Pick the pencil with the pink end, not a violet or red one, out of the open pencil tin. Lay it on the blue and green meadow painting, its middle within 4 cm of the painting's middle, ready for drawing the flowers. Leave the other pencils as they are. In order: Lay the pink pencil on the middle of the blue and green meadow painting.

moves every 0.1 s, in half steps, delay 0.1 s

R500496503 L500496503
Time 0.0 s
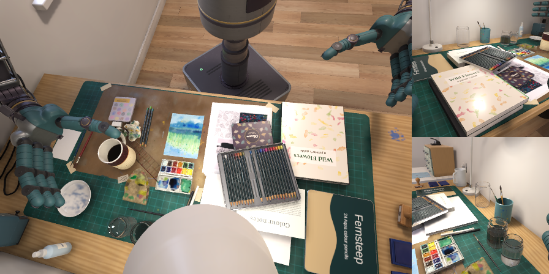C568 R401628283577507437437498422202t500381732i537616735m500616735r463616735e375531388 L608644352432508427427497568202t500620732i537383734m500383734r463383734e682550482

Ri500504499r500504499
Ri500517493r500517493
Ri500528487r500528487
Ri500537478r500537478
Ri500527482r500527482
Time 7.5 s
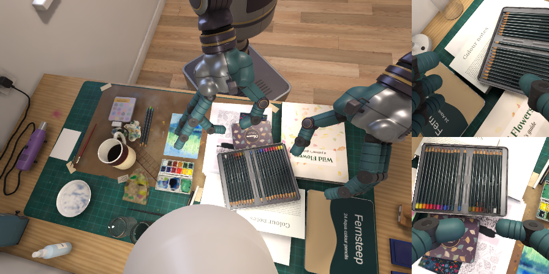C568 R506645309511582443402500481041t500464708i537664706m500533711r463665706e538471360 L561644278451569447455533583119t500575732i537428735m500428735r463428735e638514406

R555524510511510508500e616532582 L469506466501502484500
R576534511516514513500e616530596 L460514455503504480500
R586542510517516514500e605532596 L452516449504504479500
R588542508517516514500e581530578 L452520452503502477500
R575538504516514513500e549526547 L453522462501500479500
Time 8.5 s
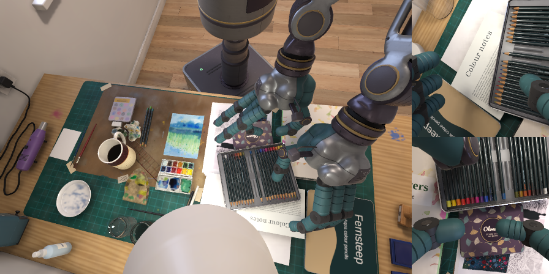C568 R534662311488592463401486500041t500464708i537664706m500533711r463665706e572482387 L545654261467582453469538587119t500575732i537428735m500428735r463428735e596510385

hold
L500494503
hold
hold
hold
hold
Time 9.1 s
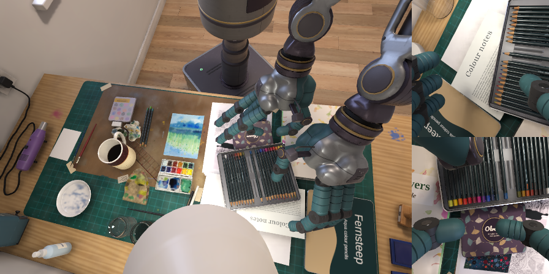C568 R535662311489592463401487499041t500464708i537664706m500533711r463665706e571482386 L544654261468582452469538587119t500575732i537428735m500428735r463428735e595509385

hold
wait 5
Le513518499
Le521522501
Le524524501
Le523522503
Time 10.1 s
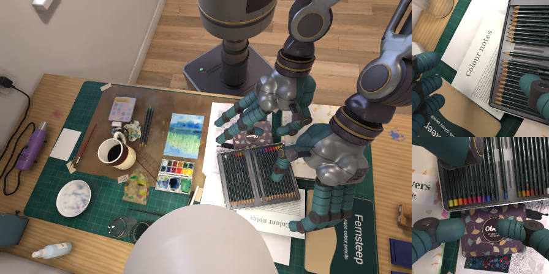C568 R535662311489592463401488499041t500464708i537664706m500533711r463665706e571482386 L544654261468582452469538587119t500575732i537428735m500428735r463428735e597510385

Le523526500
Le524528501
Le525528503
Le528532503
Le527530504
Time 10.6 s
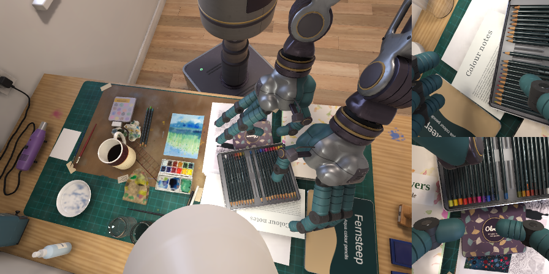C568 R535662311489592463401487499041t500464708i537664706m500533711r463665706e571482386 L544654261468582453469538587119t500575732i537428735m500428735r463428735e602513386

Le527532504
Le530538504
Le530540504
Le530536507
hold
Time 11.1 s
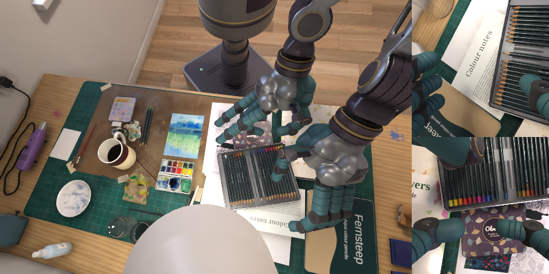C568 R535662311489592463401488499041t500464708i537664706m500533711r463665706e571482386 L544654261468582453469538587119t500575732i537428735m500428735r463428735e608519388

hold
hold
L500496503
hold
R501496501 L501496499
R501498496 L504500490
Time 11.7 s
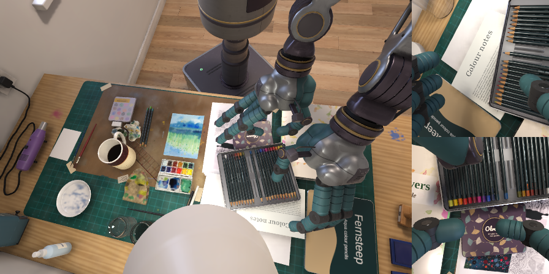C568 R535662311489592463401487499041t500464708i537664706m500533711r463665706e571482386 L545654261468582452469538587119t500575732i537428735m500428735r463428735e610521388

R503500489 L507506476
R506502483e496510487 L513514462
R508502477500502500500e497514486 L513520456
R508504475 L513522459
R508504472 L510520467
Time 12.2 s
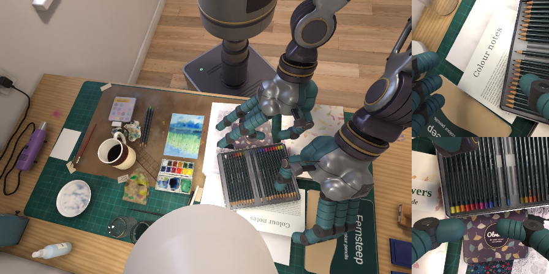C568 R536663307488592463401487500041t500464708i537664706m500533711r463665706e571483384 L547657253467582454470537588119t500575732i537428735m500428735r463428735e608532386

R508504475 L504518482
R508504475497502500500 L503512492
R510506476 L501506499
R508510477t500504500m500496500 L503504500
R504510482t500505500m500495500 L500504500
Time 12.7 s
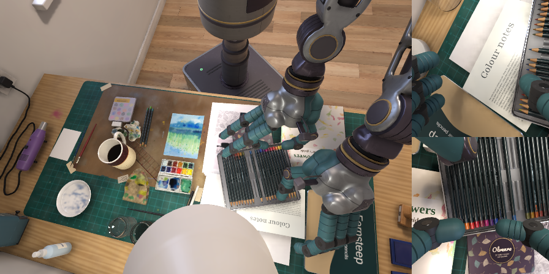C568 R538666300488592463401487501041t500464708i537664706m500533711r463665706e569485379 L548662248467582453469538587119t500575732i537428735m500428735r463428735e605541385

R503508486 L499504499
R501504493t500502498i500498502m500497498r500498502 L499502501
R501502499499502499500t500499500i500499500m500499500r500500501 L500500503
R501498501t500499499m500498499r500499501
R501496501500500500500t500501499i500495504m500495498r500495504
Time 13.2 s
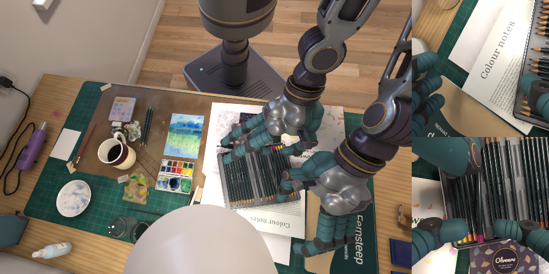C568 R539669296488592463401487502031t500468708i537663708m500528710r463664707e568488376 L548664247467582453469538587118t500575732i537428735m500428735r463428735e604543385

Rt500500499i500502499m500500501r500499500
Rt500501500r500505495
Rt500501501r500504496
Rm500501500
Rr500504496 L500494503
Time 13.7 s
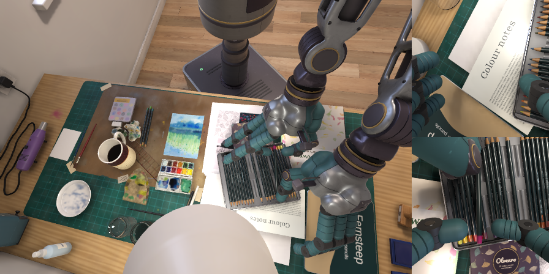C568 R539669296488592463401487502030t500469707i537664706m500527711r463658712e567488375 L548665247467582453469538587118t500575732i537428735m500428735r463428735e604543385

Rr500504497
L499494504
hold
Rr500506494
Rr500506494
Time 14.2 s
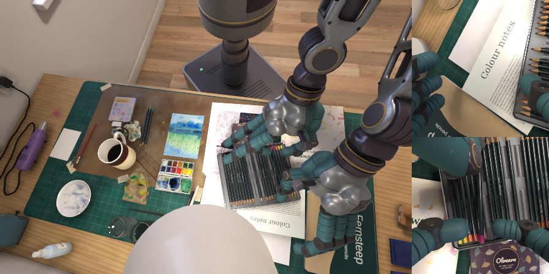C568 R539669296488592463401487502030t500469708i537664707m500527710r463658713e567488375 L548664247468582452469538587118t500575732i537428735m500428735r463428735e604542385

R500500503t500504500m500496500r500506494
R496506504500498500500t500501499i500499500m500498499r500506494 L500494503
R493512504500496500500t500501500i500499500m500499500r500507494
R494514503500496500500t500504500i500501499m500496500
R496510501499496499500
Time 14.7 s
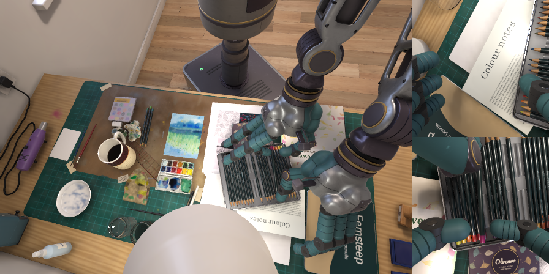C568 R538671296488592463401487500026t500471708i537663708m500525710r463658713e568490375 L548664247467582453469538587118t500575732i537428735m500428735r463428735e604542385

R497506503t500504500m500495500
R497502506499498501500t500504500m500495500
Rt500504500m500495500
Rm500495500
Rt500504500m500495500
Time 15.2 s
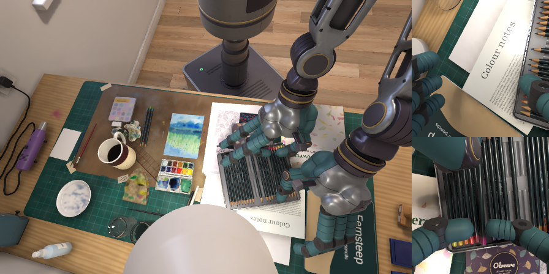C568 R537673296489592463401487498013t500477708i537665706m500518710r463664707e570493376 L548664247467582453469538587118t500575732i537428735m500428735r463428735e604542385

Rt500504500m500495501 L501492504
Rt500504499m500495500 L506480506
R501492501t500505499m500495500 L516466507
R500484503t500505500m500496500 L530452513
R500476503 L548444520
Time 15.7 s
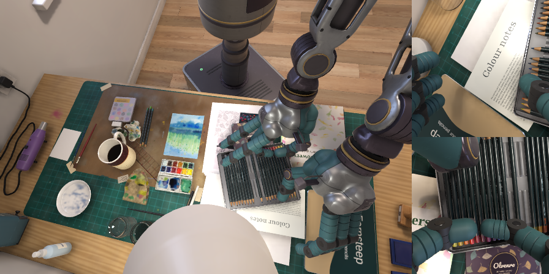C568 R538673296489592463401487498002t500481708i537665706m500511711r463664707e570493376 L549661248468582452469539587118t500575732i537428735m500428735r463428735e606539386

R497464503t500504500 L568444528e564474530
R493456501t500500499m500499499 L583450535
R486448503t500501499i500496504m500496498r500498502 L591460540
R479446504t500501499i500492507r500494505 L589468538
R475450503i500491507r500493506 L582476537
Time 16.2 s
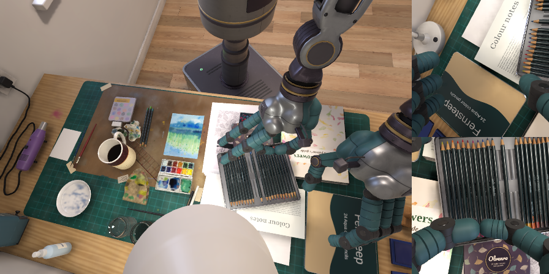C568 R536664296489592462401487498000t500484708i537664707m500510711r463664707e566484377 L567649254468581451469539586118t500575732i537428735m500428735r463428735e622527393

R473462504i500493506r500493506 L574482531
R477476503i500493505r500493505 L554488523
R483486503i500492506 L531492514
Ri500495503 L513496507
Ri500495503r500494504
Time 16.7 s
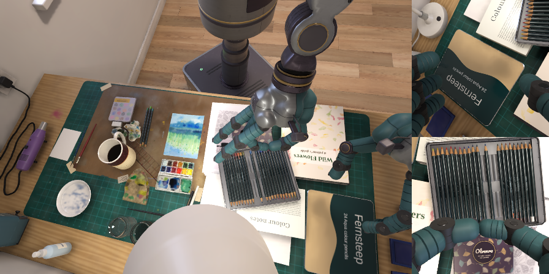C568 R530655296489592462401487498000t500484708i537651717m500509711r463652716e561476377 L584645261467581452469539587118t500575732i537428735m500428735r463428735e634525401

Ri500496503r500494504 L500496503
Rt500501499i500497502
R501496504t500500499i500499501m500499499r500498501 L496496504
R503498508t500494500i500505496m500507500r500505496 L483500503
R506502514t500485500i500514490m500518500r500514490 L467502501e483512486
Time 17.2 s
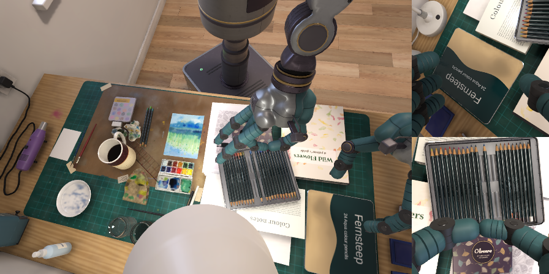C568 R530655296489592463401487498000t500484708i537646721m500509711r463646720e561476377 L584645261467582452469538587118t500575732i537428735m500428735r463428735e634525401

R510506521t500484502i500517487m500518499r500515488 L446506500e473508482
R513510527500502500500t500484502i500513490m500518500r500513490 L429510500e460500475
R513512533 L415514500500500497500e448498467
R516514535 L407514500
R516512535500500500500t500498499 L408514501
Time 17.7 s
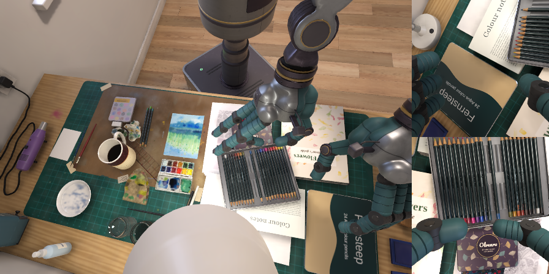C568 R533658302488592463401487499038t500465709i537663707m500532710r463664706e568480383 L566649261467582453469538587118t500575732i537428735m500428735r463428735e623524394

R516510533 L418510500
R513508527t500500499 L432508500
R508508523 L448506501
R507504516e508510503 L466504503
R504500510e506508500 L480500503
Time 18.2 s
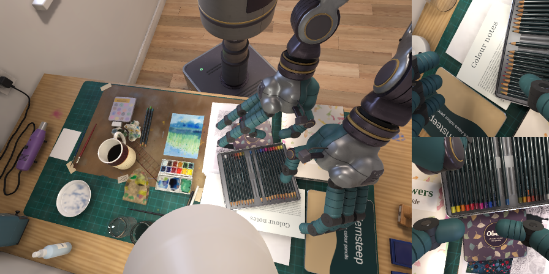C568 R536661309488592462401487499041t500464708i537664707m500533711r463664707e573483388 L549653260468582453469538587118t500575732i537428735m500428735r463428735e613522389

R503498506e500504494 L492496503
Re494502492
R500496503500502500500
R500496503 L500496503
hold
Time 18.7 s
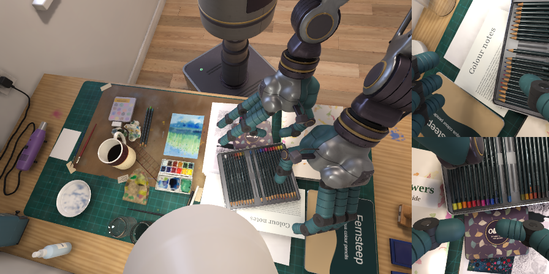C568 R536662310488592463401487500041t500464708i537664707m500533711r463664707e574484389 L546653260468582453470538587118t500575732i537428735m500428735r463428735e611521388

L500498500
L501502490
L501508479
L504516467
L504522462
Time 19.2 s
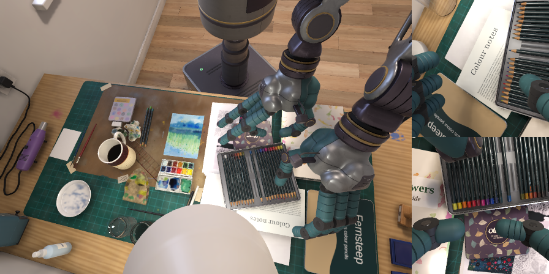C568 R537662310488592463401487500041t500464708i537664707m500533711r463664707e574484389 L546655256468582453470538588118t500575732i537428735m500428735r463428735e609528387

L506524466
L503522475
L501516484
L501510493
L501508499
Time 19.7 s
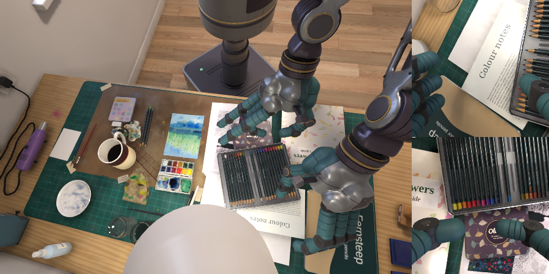C568 R537662310488592463401487500041t500464708i537664707m500533711r463664707e574484389 L548661249468583454470537588118t500575732i537428735m500428735r463428735e605539385

L501506499
L500504500
L500502500
L499502501
L500502503
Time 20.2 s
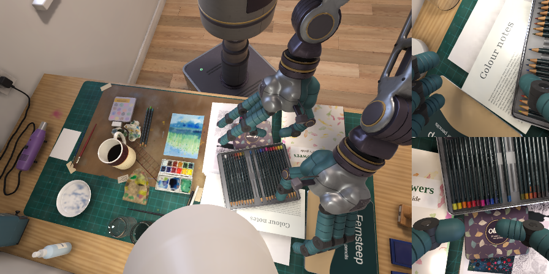C568 R537662310488592463401487500041t500464708i537664707m500533711r463664707e574484389 L548664248468582453470538587118t500575732i537428735m500428735r463428735e604541385

L500500503
hold
hold
R500500492
R501506476
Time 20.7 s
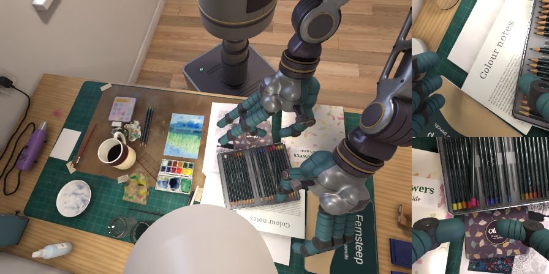C568 R537662310488592463401487500041t500464708i537664707m500533711r463664707e574484389 L548665248468582453470538587117t500574732i537428735m500428735r463428735e603542385

R501516459501498499500 Lt500501500
R501522451t500503500m500497500
R500526455t500505500m500495500
R503526466t500505500
R503518480t500504500m500495500 Lt500502500
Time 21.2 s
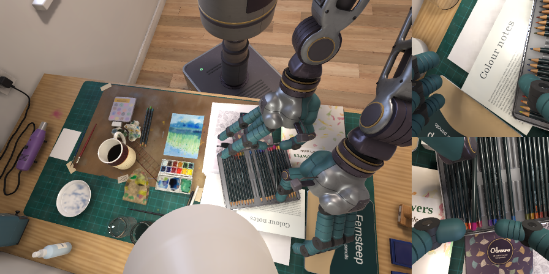C568 R537667299488592464401487499036t500466708i537664707m500531710r463664707e569487378 L548665247468582453469538587117t500574732i537428735m500428735r463428735e603542385

R503512492t500503500m500497500
Rt500499499
R501498501t500501498i500497503m500496498r500497503
Rt500499500i500500499m500499500r500499500
Rt500502500i500498501m500497499r500499501
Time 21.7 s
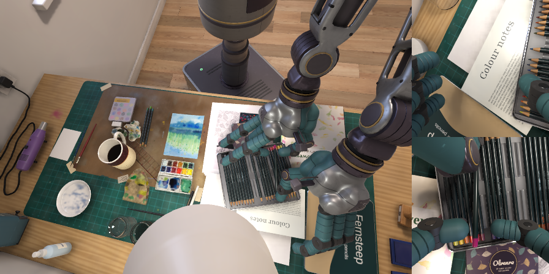C568 R537671296489592464401488499027t500469707i537663708m500525710r463663708e569491375 L548665248468582453470538587118t500574732i537428735m500428735r463428735e603542385

Rt500502501i500502498m500499501r500502498
R501500504t500501500m500500501 Lt500502500
R503502503t500502499i500498502m500497499r500498502
R504504501t500505500i500501500m500496500r500502498
R503502503m500495500r500503497
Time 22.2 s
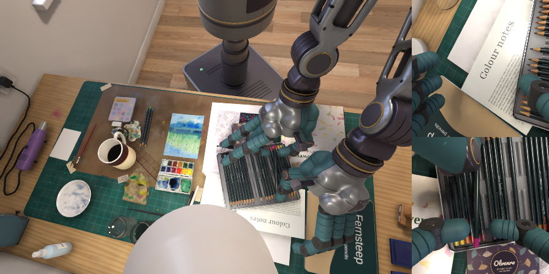C568 R538672296489592463401488499025t500471707i537664707m500524710r463661709e569492376 L548665248468582453470538587118t500574732i537428735m500428735r463428735e603542385

R501500504m500496501
R503498503t500504500m500496500 Lt500502500
Rt500504500m500495500
Rt500504500m500495500
Rt500504500m500495500
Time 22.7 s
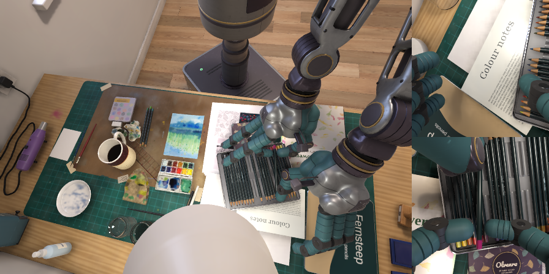C568 R538673296489592463401488499012t500477708i537664706m500517710r463660710e570493376 L548665248468582453470538587118t500575732i537428735m500428735r463428735e603542385

Rt500504500m500495500
Rt500504500m500495500
Rt500500499i500499501m500498499r500503497
R500496503t500502498i500492507m500495497r500499500
Rt500504496i500490508m500492494r500494505
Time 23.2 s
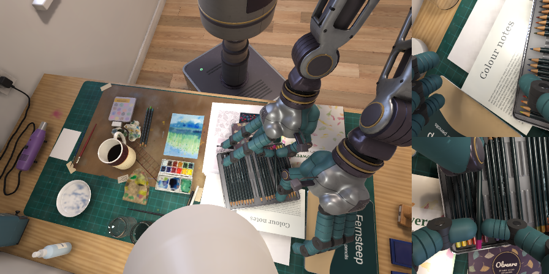C568 R538673296489592463401488499004t500480709i537664706m500513711r463660710e570493376 L548665248468582453470538587118t500575732i537428735m500428735r463428735e603542385

Ri500490508m500493495r500491507 L501488504
Rt500506497i500490508m500492496r500492506 L507474504
R500488503i500490507r500493505 L521458510t500501500
R500480503t500505498i500489507r500497502 L538446516t500499500
R499470504i500489507r500499500 L558442524e555474521
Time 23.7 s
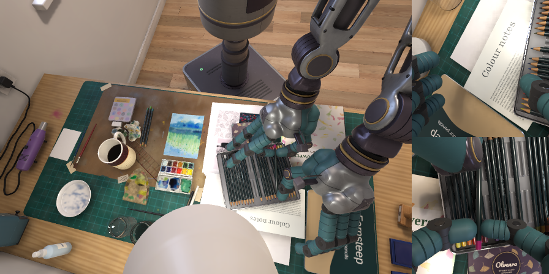C568 R538672296489592463401488499003t500481707i537648719m500512710r463642724e569491376 L551660249468582452469539587119t500576732i537428735m500428735r463428735e608535386

R496462504i500489507r500501499 L574446531e566476530
R492452503i500489506 L588454537e571478534
R486446503i500489506 L592462538e574490540
R477448503i500490505 L588472537e569502541
R473454501i500492504 L582476534e559504537
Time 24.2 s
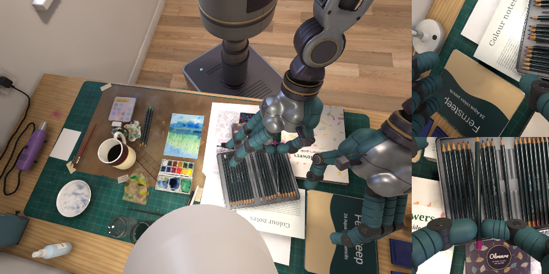C568 R536661296489592463401488499003t500481707i537631729m500512710r463637728e564480377 L571648257469582452469539587119t500575732i537428735m500428735r463428735e627525396

R473470504 L565484528e544510527
R479480504 L545488520e531514520
R487488504 L524494510e514518508
hold
L500496503
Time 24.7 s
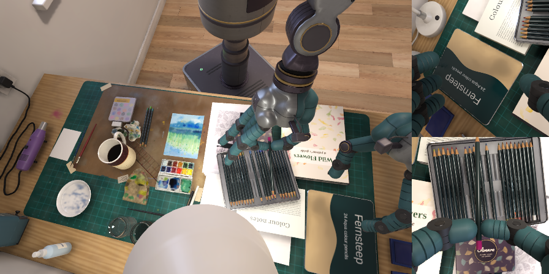C568 R531655297489592463401488499003t500481707i537625732m500512710r463637728e560475377 L583646262468582452470539587119t500575732i537428735m500428735r463428735e634525401

hold
hold
hold
hold
L499496501
hold
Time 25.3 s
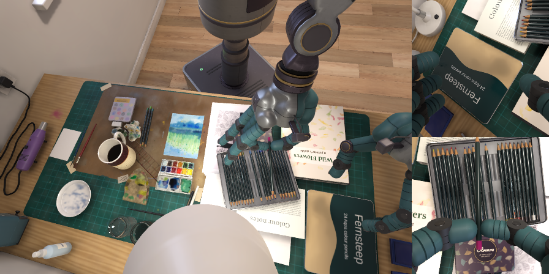C568 R531655296489592463401488499003t500481707i537625732m500512710r463637728e560475377 L584646262468582453469538587119t500575732i537428735m500428735r463428735e634525401

hold
R496496504
R482496513499500501500
R463496523
R439498538497502503500
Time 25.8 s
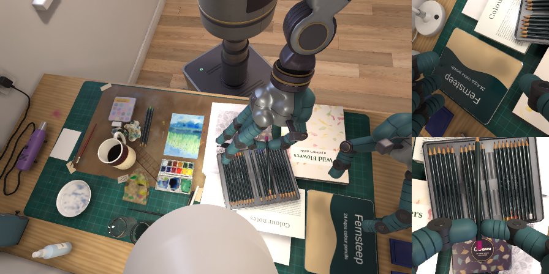C568 R528655298488592463401487499003t500481707i537625732m500512710r463637728e561476377 L583646262468582453469538587119t500575732i537428735m500428735r463428735e634525401

R419500549497504506500
R408502558497504506500 L500496503
R404502559497504506500
R404506559496504507500e544566513
R404510559497504508500e537574506
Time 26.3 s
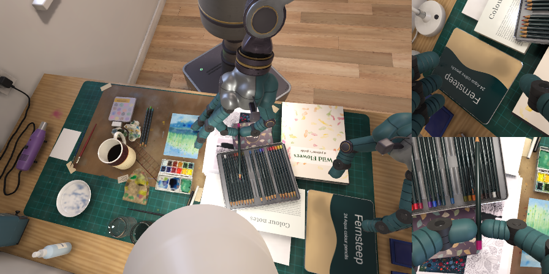C568 R506656311485591461401485502003t500481707i537625732m500512710r463637728e572486384 L583646262468582453469538587119t500575732i537428735m500428735r463428735e634525401

R402514558497504508500e537582500
R404518559497504508500e528590492
R405522558497506508500e523596486
R408528558499506507500
R409536557499504507500
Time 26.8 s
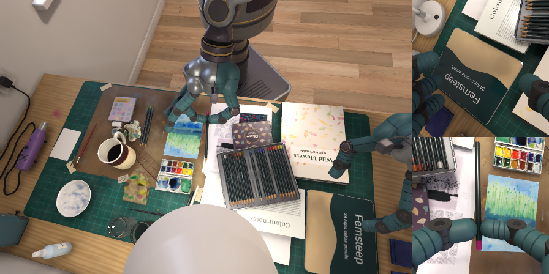C568 R478662327478589459402479506003t500481707i537625732m500512710r463637728e581513381 L583646262468582453469538587119t500575732i537428735m500428735r463428735e634525401

R414544552497504506500
R429546545497504506500
R446542534497504506500
R466532523
R480522517
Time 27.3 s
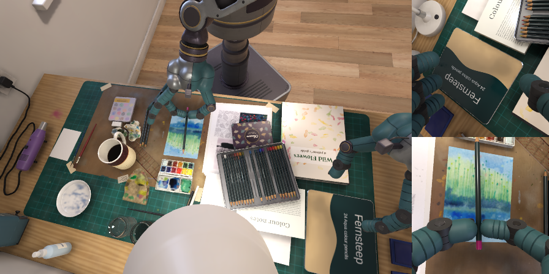C568 R462672336474587458403475509003t500481707i537625732m500512710r463637728e580538376 L583646262468582453469538587119t500575732i537428735m500428735r463428735e634525401

R493508507500500503500
hold
hold
hold
hold
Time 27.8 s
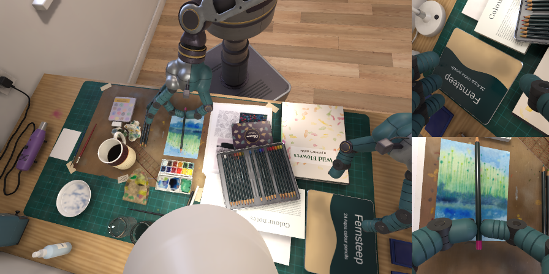C568 R460675337473587458404474509003t500481707i537625732m500512710r463637728e580544376 L583646262468582453469538587119t500575732i537428735m500428735r463428735e634526401

hold
L500496503
R503496500
hold
hold
hold
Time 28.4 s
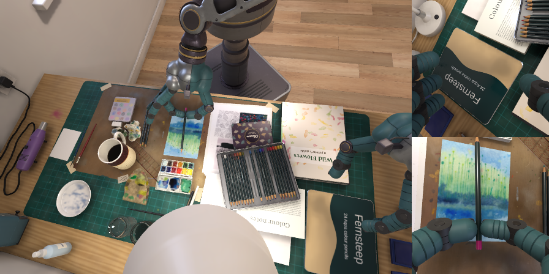C568 R461675337473587458404474509003t500481707i537625732m500512710r463637728e580543376 L583646262468582453469538587119t500575732i537428735m500428735r463428735e634526401

R496508504e504514504
R494518506e504538513
R493528507e511558525
R494530506e513572538
R496528504499502499500i500499500m500491495r500505497e513568541
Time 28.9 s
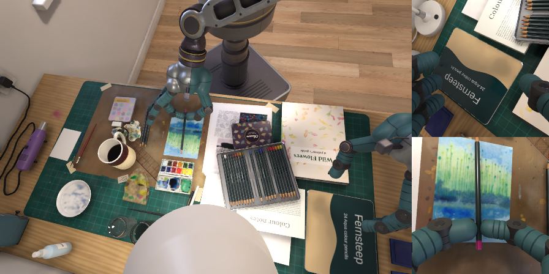C568 R459680338473587458404474509003t500481707i537625732m500512710r463637728e581554381 L583646262468582453469538587119t500575732i537428735m500428735r463428735e634526401

R497522503e511554537
R500514503e508536528
R500508503e506524520
R500502503e504508510
hold
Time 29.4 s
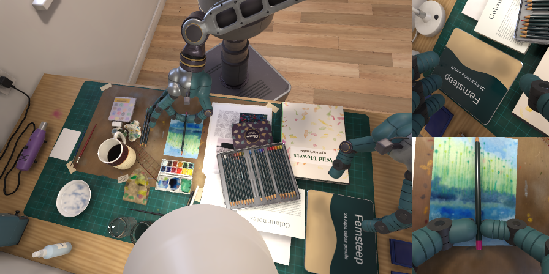C568 R459685338473587458404475510003t500481707i537624732m500512710r463641725e583563387 L583646262468582453469538587119t500575732i537428735m500428735r463428735e634526401

hold
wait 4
R499496501
hold
hold
hold
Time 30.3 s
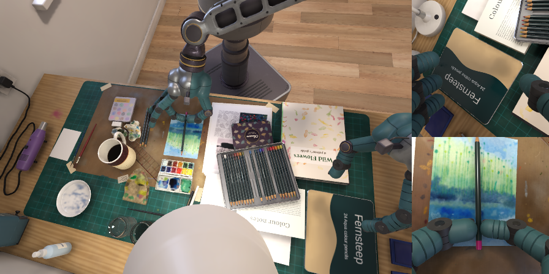C568 R459685338473587458404475510003t500481707i537624732m500512710r463641725e583564387 L583646262468582453469538587119t500575732i537428735m500428735r463428735e634526401

Rt500502499m500495498
Rt500499500m500499500
Rm500501500
Rt500498500m500502500
Rm500502499
Rt500497499m500503499
Rt500494500i500517492m500508500r500509493
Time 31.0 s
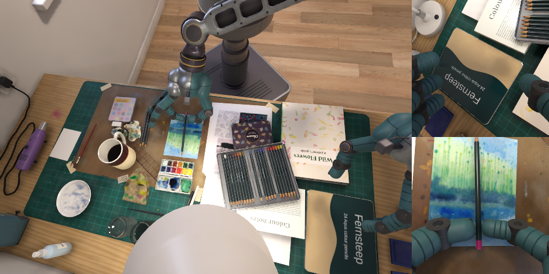C568 R459685338473587458404475510007t500478708i537624732m500514710r463641725e583564387 L583646262468582453469538587119t500575732i537428735m500428735r463428735e634526401

Rt500495500i500522488
Rt500498501i500526484r500517486
Ri500521486r500517486
R500492503t500498500i500517488m500504500r500514489
R500482503t500498500i500512491r500509493
